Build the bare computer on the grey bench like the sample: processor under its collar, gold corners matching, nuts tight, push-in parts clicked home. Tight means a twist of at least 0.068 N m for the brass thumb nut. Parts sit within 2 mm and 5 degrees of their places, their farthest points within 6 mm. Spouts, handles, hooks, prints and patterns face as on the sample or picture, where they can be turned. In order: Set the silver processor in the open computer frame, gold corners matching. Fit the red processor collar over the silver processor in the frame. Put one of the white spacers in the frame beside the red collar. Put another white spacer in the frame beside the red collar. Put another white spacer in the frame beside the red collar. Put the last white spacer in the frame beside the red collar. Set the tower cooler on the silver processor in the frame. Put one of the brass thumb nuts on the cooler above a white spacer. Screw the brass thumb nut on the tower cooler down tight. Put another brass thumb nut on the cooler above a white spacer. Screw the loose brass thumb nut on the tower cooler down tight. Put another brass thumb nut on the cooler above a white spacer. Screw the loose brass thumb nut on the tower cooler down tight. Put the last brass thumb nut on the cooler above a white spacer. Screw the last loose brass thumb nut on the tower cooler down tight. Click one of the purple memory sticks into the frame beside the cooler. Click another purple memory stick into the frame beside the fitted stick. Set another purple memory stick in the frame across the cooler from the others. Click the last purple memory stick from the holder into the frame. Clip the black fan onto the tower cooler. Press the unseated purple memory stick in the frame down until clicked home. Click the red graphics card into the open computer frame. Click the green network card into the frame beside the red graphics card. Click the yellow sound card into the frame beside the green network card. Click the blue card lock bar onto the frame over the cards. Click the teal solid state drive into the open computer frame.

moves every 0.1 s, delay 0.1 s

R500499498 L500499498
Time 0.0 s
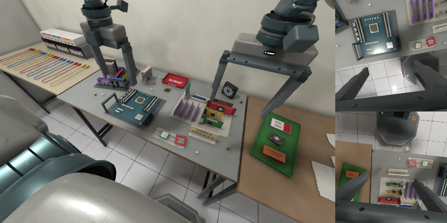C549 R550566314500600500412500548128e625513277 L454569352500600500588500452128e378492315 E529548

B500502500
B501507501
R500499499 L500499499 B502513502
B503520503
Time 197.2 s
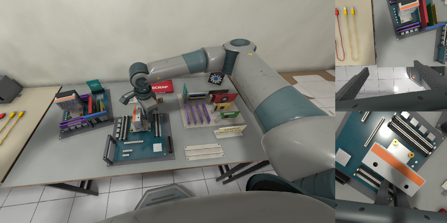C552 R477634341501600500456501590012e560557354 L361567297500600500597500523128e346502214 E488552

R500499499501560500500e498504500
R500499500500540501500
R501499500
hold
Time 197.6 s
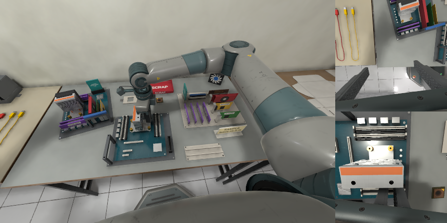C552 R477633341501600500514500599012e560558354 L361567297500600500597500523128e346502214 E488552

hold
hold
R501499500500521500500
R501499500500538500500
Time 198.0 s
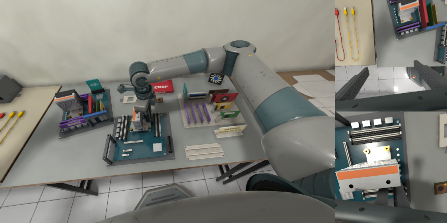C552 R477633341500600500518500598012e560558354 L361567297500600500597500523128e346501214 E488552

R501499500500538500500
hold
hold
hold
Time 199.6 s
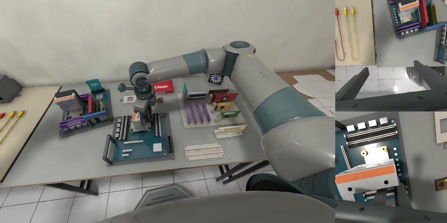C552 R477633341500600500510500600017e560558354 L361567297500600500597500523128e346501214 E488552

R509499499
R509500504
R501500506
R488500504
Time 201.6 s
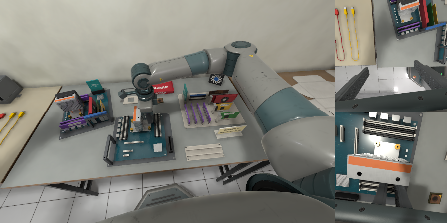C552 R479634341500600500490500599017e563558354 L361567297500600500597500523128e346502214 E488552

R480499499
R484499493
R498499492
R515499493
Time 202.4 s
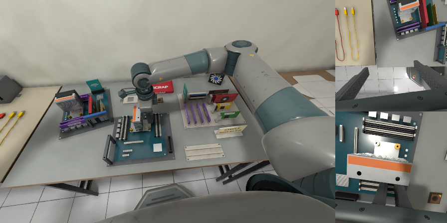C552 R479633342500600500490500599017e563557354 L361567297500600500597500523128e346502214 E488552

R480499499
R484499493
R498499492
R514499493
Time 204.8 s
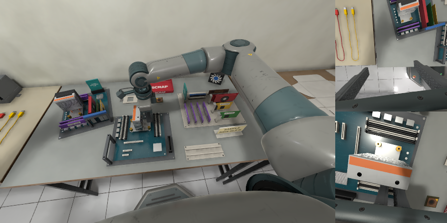C552 R477633341501600500500500600012e560558354 L361567297500600500597500523128e346501214 E488552

hold
R501499500
hold
hold
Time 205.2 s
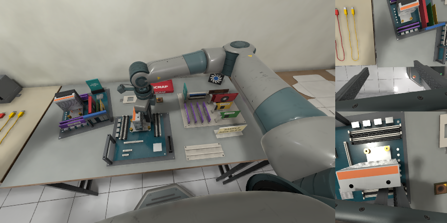C552 R477633341500600500517500599012e560558354 L361567297500600500597500523128e346502214 E488552

R501499500501521500500e497499500
R501499500501539500500
R501499500500538500500
R501499500500524500500
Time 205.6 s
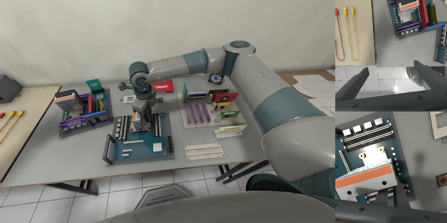C552 R477633341500600500545500589012e560558354 L361567297500600500597500523128e346501214 E488552

hold
hold
hold
hold
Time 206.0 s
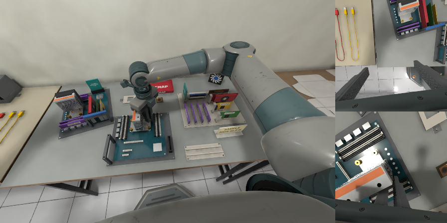C552 R477633341500600500553500585012e560559354 L361566297500600500597500523128e346501214 E488552

R501499500500500500510
R501499500500500500507
R501499499
hold
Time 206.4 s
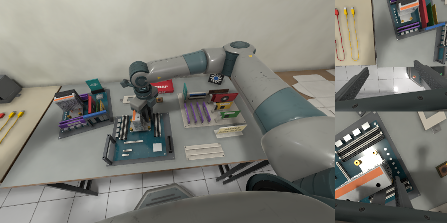C552 R477633342500600500553500585019e560559354 L361566297500600500597500523128e346501214 E488552

R501491499
R501475499
R501457499
R501441499
R504433500500498500500
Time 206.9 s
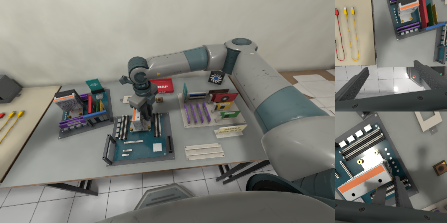C552 R477625341500600500553500585019e560552354 L361566297500600500597500523128e346501214 E488552

R509431501500496500500e506456498
R523443504500492500500
R542462508500487500500
R559481512500484500540
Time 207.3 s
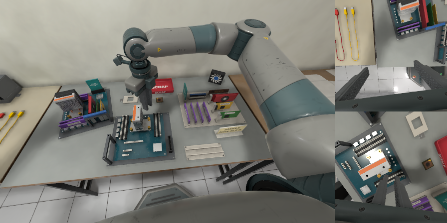C552 R480604342500600500548500588019e567540354 L361566297500600500597500523128e346501214 E488552

R569492515500481500540
R572499516500480499540
R572504515500480499540
R568514514500480499540
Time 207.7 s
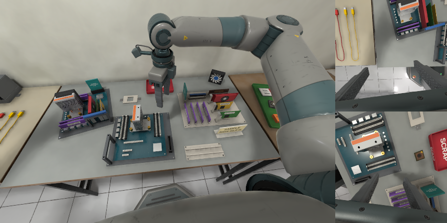C552 R501602347500600500529500596084e589541349 L361566297500600500597500523128e346501214 E488552

R563526513500480500530e560518478
R553541511500480500500
R541553508500481500500
R527557505500482499500
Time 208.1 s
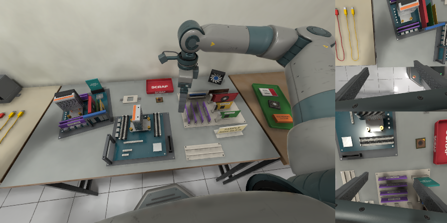C552 R520610352500600500507500600128e606549343 L361566297500600500597500523128e346501214 E488552

R515554502500485499500
R507541501500489499500
R504524500
R502510499
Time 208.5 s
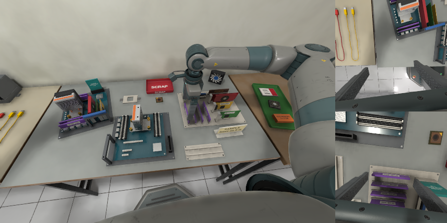C552 R525627353501600500491500600128e609557341 L361566297500600500597500523128e346501214 E488552

hold
hold
hold
hold
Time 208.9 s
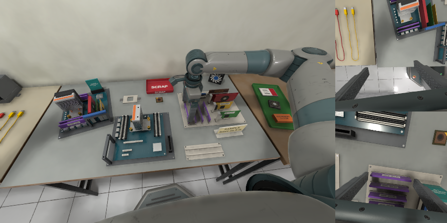C552 R526628353501600500490500599128e609557341 L361566297500600500597500523128e346501214 E488552

hold
R501505499
R501510499
R501512499
R501511500
R501507500
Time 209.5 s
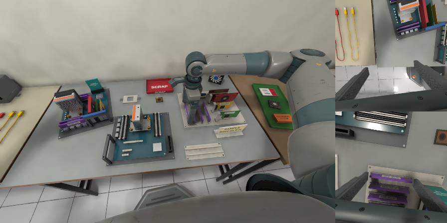C552 R526631353501600500490500599128e609559341 L361566297500600500597500523128e346501214 E488552

R501504500
R501502499
hold
hold
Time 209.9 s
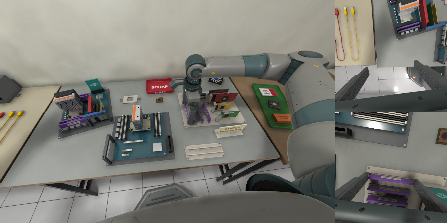C552 R526633353501600500490500599128e609560341 L361566297500600500597500523128e346501214 E488552

R501499499500500501484
hold
hold
hold
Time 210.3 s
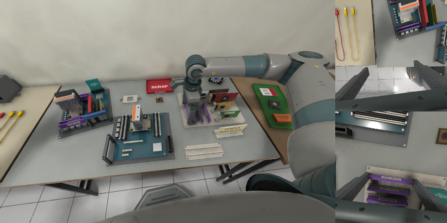C552 R526633353500600500490500599123e610560341 L361566297500600500597500523128e346501214 E488552

R501497499
R500484499
R500467499
R497448499e496469504
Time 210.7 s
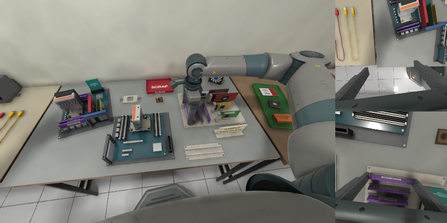C552 R526629353500600500490500599123e610558341 L361566297500600500597500523128e346501214 E488552

R493437498500500499500
R485432496
R476433493
R464442489
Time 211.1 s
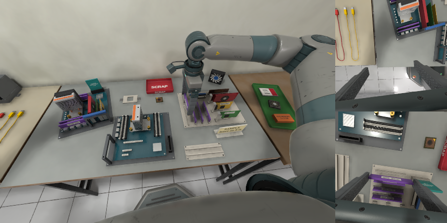C552 R521609352500600500490500599123e605546343 L361566297500600500597500523128e346501214 E488552

R453453486
R442469483
R435482482e434482519
R431492481500500500500e428487517
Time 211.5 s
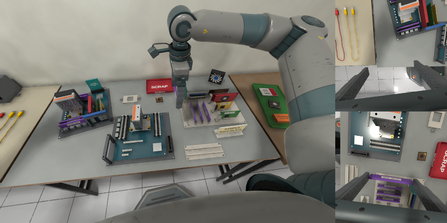C552 R504597347501600500490500599123e588538349 L361566297500600500597500523128e346501214 E488552

R430496481
R430499480
R431499480501500500500
R431499481
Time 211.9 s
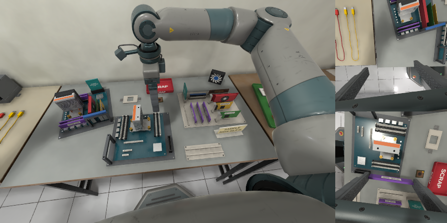C552 R482596342502600500490500599123e564536353 L361566297500600500597500523128e346501214 E488552

R430500481
R431506481
R433514481
R441528483
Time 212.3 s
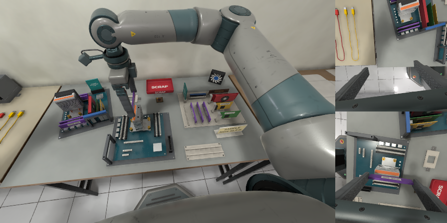C552 R459598336503600500490500599123e541536352 L361566297500600500597500523128e346501214 E488552

R450542486
R464554489
R476560493
R487557495
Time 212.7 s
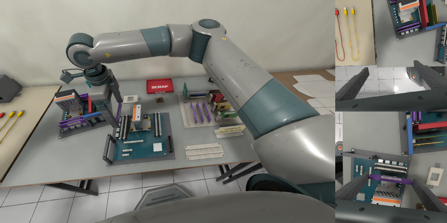C552 R445613332503600500490500599123e527545349 L362566297500600500597500523128e347501214 E488552

R494548497500500500500
R498531498
hold
hold
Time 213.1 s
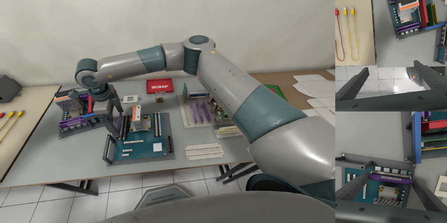C552 R443626331503600500490500599123e525553349 L362566297500600500597500523128e346501214 E488552

hold
hold
R501502499
R501505499500500499500
R501506499
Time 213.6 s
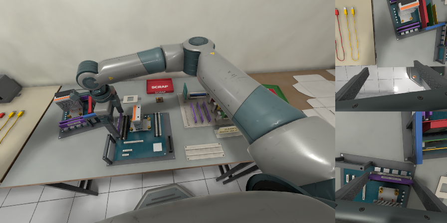C552 R443627332503600500490500599123e524553349 L362566297500600500597500523128e346501214 E488552

R501506499
R502506499
R502506499
R502506499
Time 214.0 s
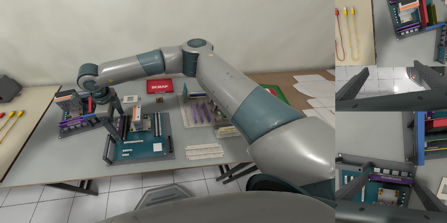C552 R443629332504600500490500599123e524555349 L362566297500600500597500523128e346501214 E488552

R501507500
R501510500
R501511499
R501515499
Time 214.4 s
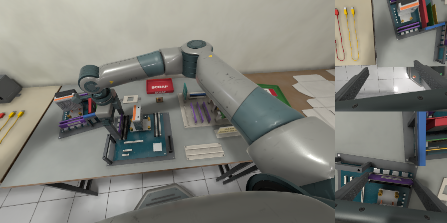C552 R443630332504600500490500599123e524556349 L361566297500600500597500523128e346501214 E488552

R501517499
hold
R501511500500500500500
R502505499
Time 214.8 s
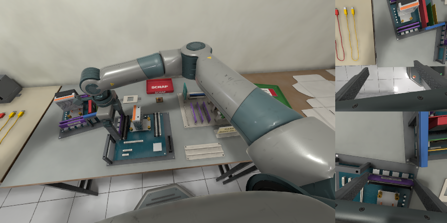C552 R443632332504600501490500599124e523557349 L361566298500600500597500523128e346501214 E488552

R502500499
R502499499
hold
hold
hold
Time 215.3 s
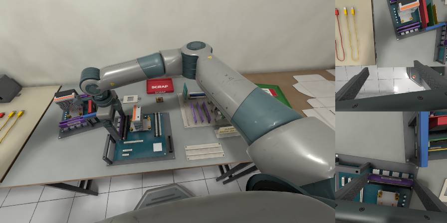C552 R443632331504600501490500599123e524556348 L362566297500600500597500523128e347501214 E488552

hold
R501498499
R501499499
R501500500500500501500
R501500500500500501510
hold
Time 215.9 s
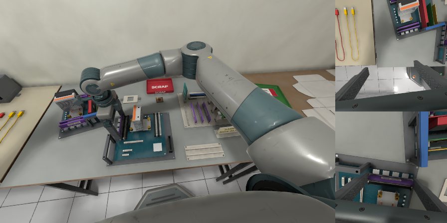C552 R443632332503600501490500599128e524557349 L362566297500600500597500523128e346501214 E488552

hold
hold
R501491499
R502476499
R504457500
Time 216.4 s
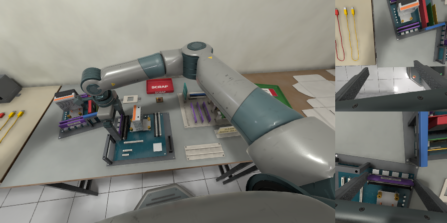C552 R443631332503600500490500599128e525555349 L362566297500600500597500523128e346501214 E488552

R509442501
R519436503
R531437506500500501500
R544447510
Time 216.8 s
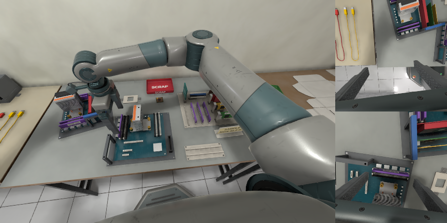C552 R447614332502600501490499599128e530544350 L362566297500600500597500523128e346501214 E488552

R556461513
R565476515
R570487515
R573495516e572498504
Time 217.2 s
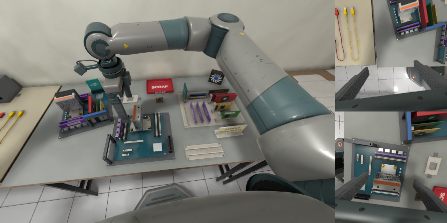C552 R464602337501600501490499599128e549539353 L362566297500600500597500523128e346501214 E488552

R573498516e572499500
R573499516
R573499516500500500500
R573499517
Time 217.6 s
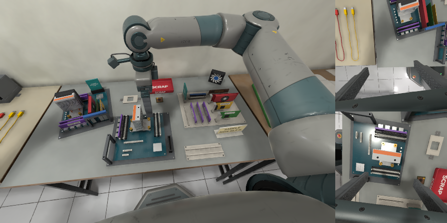C552 R487601342501600501490499599128e573539353 L361566297500600500597500523128e346501214 E488552

R574500517
R573501517
R573504516
R569513515499500500500e567511473
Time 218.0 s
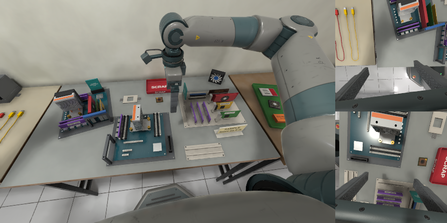C552 R510601348500600501490499599128e597541347 L361566297500600500597500523128e346501214 E488552

R564527514
R553541511
R540554509
R527557505
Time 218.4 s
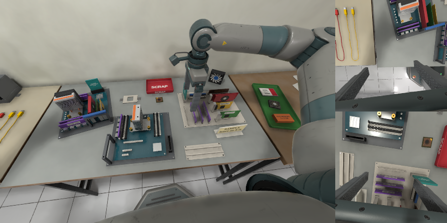C552 R529610353500600500490500599128e614548339 L361566297500600500597500523128e346501214 E488552

R515554503
R508541501501500500500
R503524500
hold
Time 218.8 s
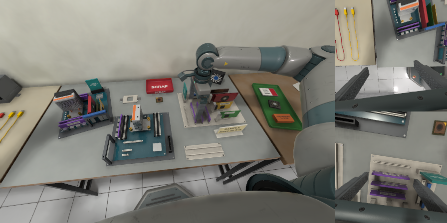C552 R534626354500600500490500599128e617556336 L361566297500600500597500523128e346501214 E488552

hold
R501500499
hold
R501500499
R501505499
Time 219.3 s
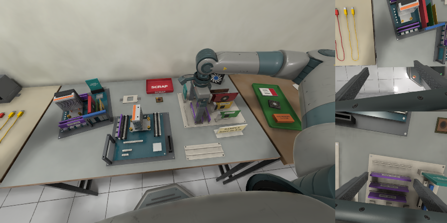C552 R534628354500600501490500599128e617557336 L361566297500600500597500523128e346501214 E488552

R501510498
R501512498
R501511499
R501507500
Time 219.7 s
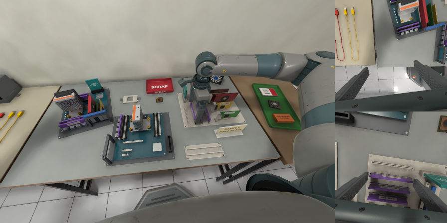C552 R535631354500600500490500599128e617559336 L361566297500600500597500523128e346501214 E488552

R501504500
R500502499
hold
hold
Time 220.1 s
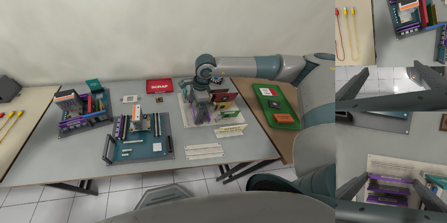C552 R535633354500600500490500599128e617559336 L361566297500600500597500523128e346501214 E488552

R501499499500500500484
hold
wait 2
R501497500
R501485500e499490501
